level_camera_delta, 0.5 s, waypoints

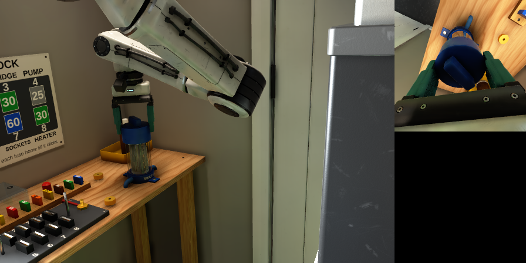R -181 256 896, 0 100 0, -100 0 -9, 76. Base. Camera 405, -2 29 96, 100 5 0

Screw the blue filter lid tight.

R500501500500628500491 B500500500
